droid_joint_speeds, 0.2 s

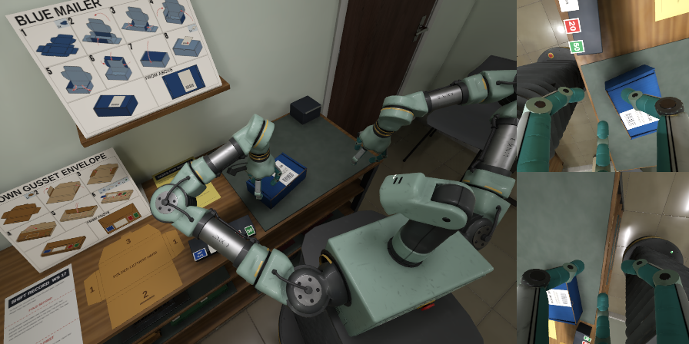R joints 146 41 -125 130 -89 78 62, 389 -182 195, 23 3 -97, -96 16 -22, 59, tips 0 -38 146, 32 19 147, -33 19 147. L joints 106 43 -77 118 -117 133 59, 398 192 195, 1 0 -100, 87 50 1, 59, tips 0 37 147, 32 -19 146, -32 -18 147. Torso joints 288. Base. Camera -77 323 862, 62 -16 -77, -32 -94 -6

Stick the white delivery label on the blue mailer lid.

done
